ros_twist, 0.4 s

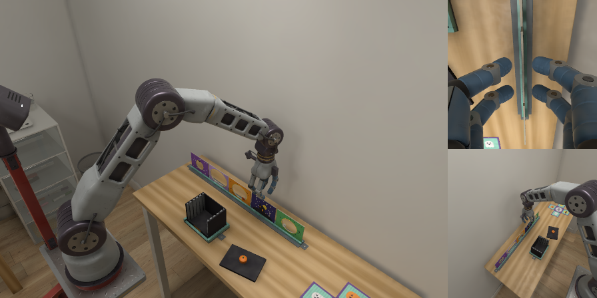R 862 -202 951, -1 0 -100, 100 0 -1, 21, tips 18 -18 146, 18 19 147, -18 19 147, -18 -19 147. Camera 160 -731 1767, 56 59 -58, 72 -70 -1

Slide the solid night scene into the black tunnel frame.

twist: {linear: {x: 0.001, y: -0.002, z: -0.017}, angular: {x: 0.00, y: 0.00, z: 0.00}}
gripper: {position: 0.021}
thumb: {thumb_x: 0.000, thumb_y: 0.000, thumb_z: 0.000}
index: {index_x: 0.000, index_y: 0.000, index_z: 0.000}
middle: {middle_x: 0.000, middle_y: 0.000, middle_z: 0.000}
ring: {ring_x: 0.000, ring_y: 0.000, ring_z: 0.000}
